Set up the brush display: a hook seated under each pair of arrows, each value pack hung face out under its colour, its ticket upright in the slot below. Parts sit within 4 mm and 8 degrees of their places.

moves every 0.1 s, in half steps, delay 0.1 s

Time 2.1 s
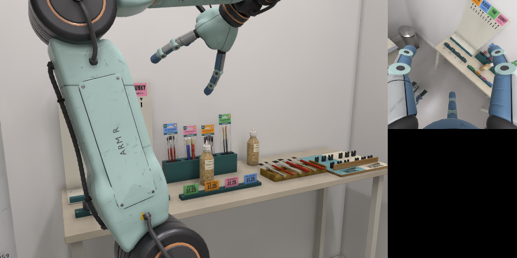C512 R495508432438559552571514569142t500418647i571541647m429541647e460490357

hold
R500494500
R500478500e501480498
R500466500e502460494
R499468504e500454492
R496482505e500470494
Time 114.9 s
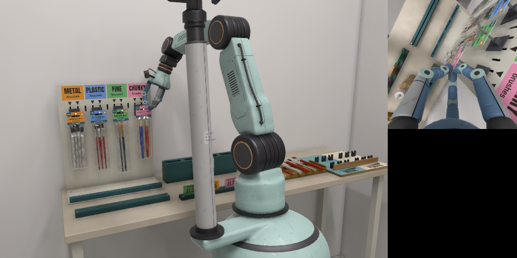C512 R452553570461591489457492590000t500493646i505504646m494504645e525487504

R495506511
R494506513
R494506513
R494504513502500501500
R494502515506500502500
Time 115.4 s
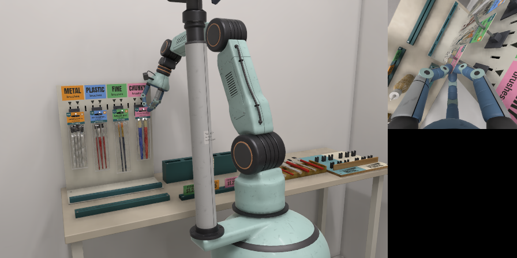C512 R451554573461591489457492590000t500493646i505504646m494504645e523488507

R494500515507500504500
R494500515507500504500
R494500513508500502500
R494500513508500502500
R495498509505500504500
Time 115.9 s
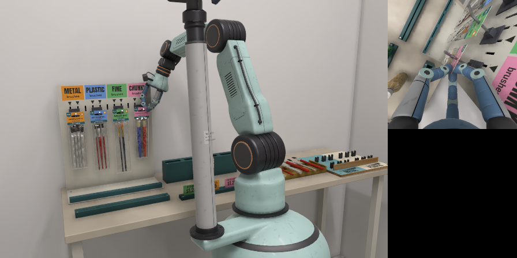C512 R449554577459591495457485589000t500493646i505504646m494504645e523488508

R498500508503500503500
hold
R499500502
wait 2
Rt500510495i489493493m510493493
Rt500503498i496497498m504498498
Rt500499500i501501500m499501500
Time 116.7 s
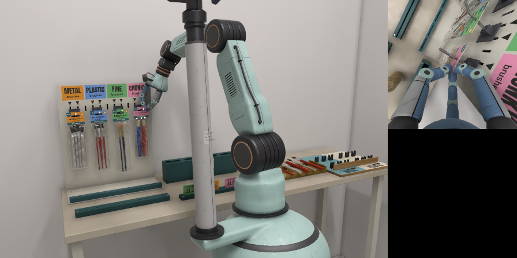C512 R448554578457590497458483589000t500492647i506505646m494504645e523488508

Rt500497500i503501500m498501500
Rt500496500i504502500m496502500
Rt500494499i505502500m496502500
Rt500496500m496502501
Ri503501500m497501501
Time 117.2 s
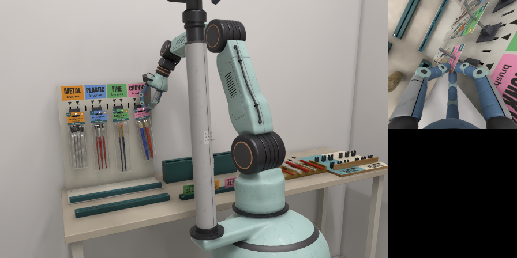C512 R448554578457590497458483589011t500485646i511507646m489507646e523488508

hold
hold
hold
hold
hold
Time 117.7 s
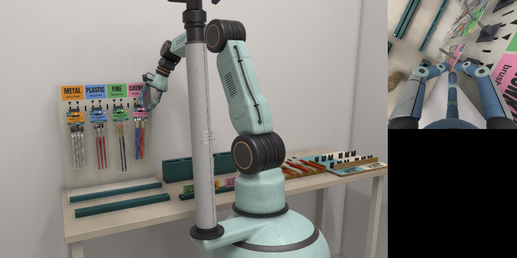C512 R448554578457590497458483589013t500485647i512508646m488507646e523488508

hold
hold
hold
hold
hold
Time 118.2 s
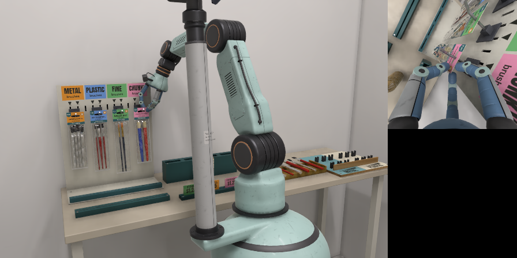C512 R448554578457590497458483589014t500485647i512508646m488507646e523488508

hold
hold
hold
hold
hold
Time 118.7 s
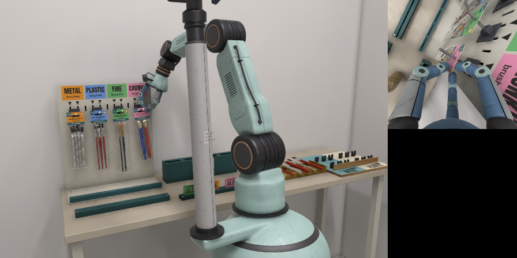C512 R448554578457590497458483589014t500485647i512508646m488507646e523488508

hold
hold
hold
hold
hold
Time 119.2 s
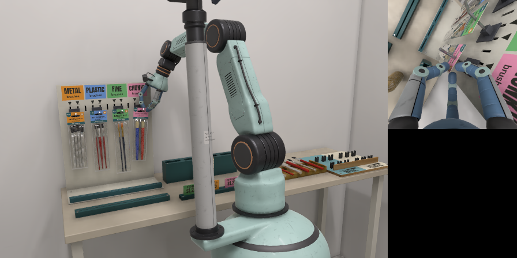C512 R448554578457590497458483589014t500485647i512508646m488507646e523488508

hold
hold
hold
hold
hold
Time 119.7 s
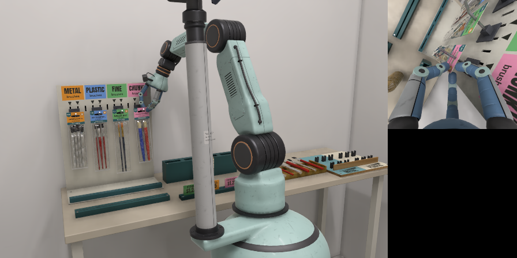C512 R448554578457590497458483589014t500485647i512508646m488507646e523488508

hold
hold
hold
hold
hold
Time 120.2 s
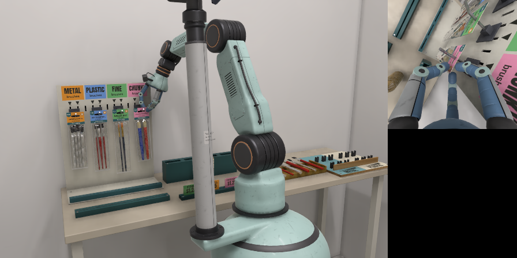C512 R448554578457590497458483589014t500485647i512508646m488507646e523488508

hold
hold
hold
hold
hold
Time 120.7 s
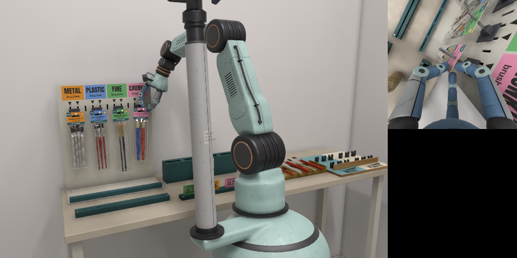C512 R448554578457590497458483589014t500485647i512508646m488507646e523488508

hold
hold
hold
hold
hold
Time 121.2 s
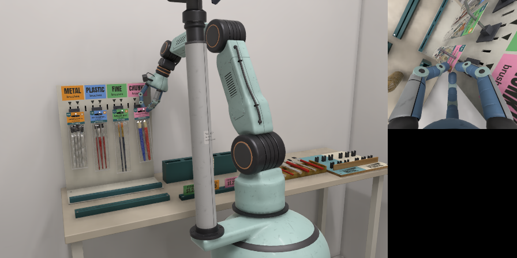C512 R448554578457590497458483589014t500485647i512508646m488507646e523488508

hold
hold
hold
hold
hold
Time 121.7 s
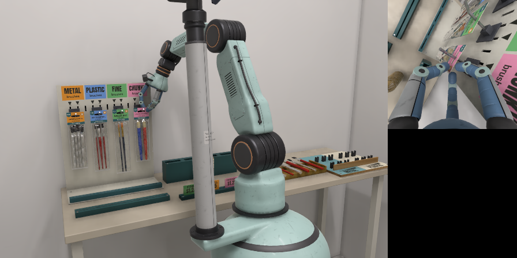C512 R448554578457590497458483589014t500485647i512508646m488507646e523488508

hold
hold
hold
hold
hold
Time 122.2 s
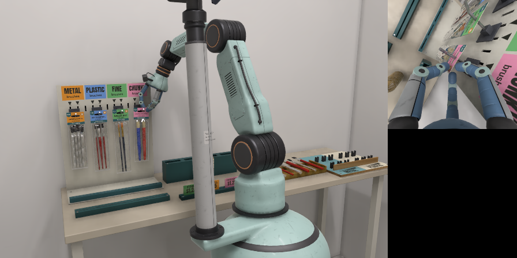C512 R448554578457590497458483589014t500485647i512508646m488507646e523488508

hold
hold
hold
hold
hold
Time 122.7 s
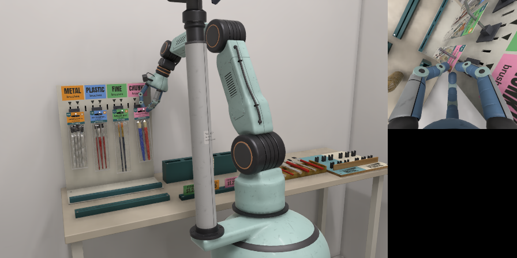C512 R448554578457590497458483589014t500485647i512508646m488507646e523488508

hold
hold
hold
hold
hold
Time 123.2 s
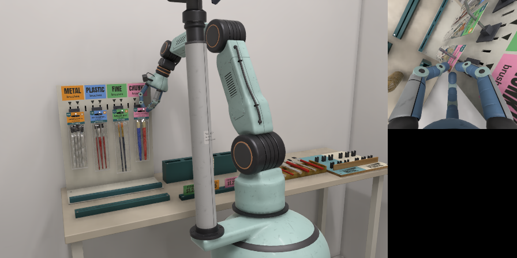C512 R448554578457590497458483589014t500485647i512508646m488507646e523488508

hold
hold
hold
hold
hold
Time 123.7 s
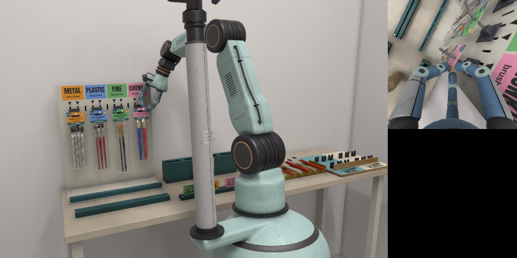C512 R448554578457590497458483589014t500485647i512508646m488507646e523488508

hold
hold
hold
hold
hold
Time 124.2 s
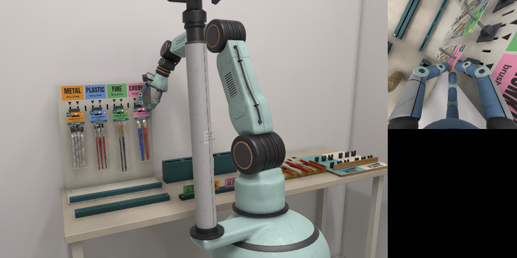C512 R448554578457590497458483589014t500485647i512508646m488507646e523488508

hold
hold
hold
hold
hold
